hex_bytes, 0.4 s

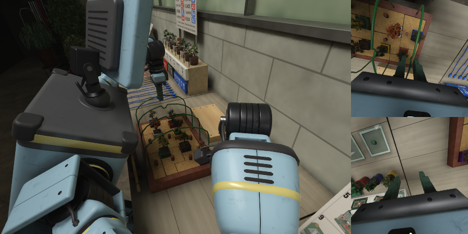R 114 409 267, 0 100 0, -29 0 96, 51. L -102 389 755, 0 100 0, -29 0 96, 19. Base. Camera 601, -4 56 83, 100 8 0

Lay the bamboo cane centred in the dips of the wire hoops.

80080080080080080089F8078016B2800800800D39800800800
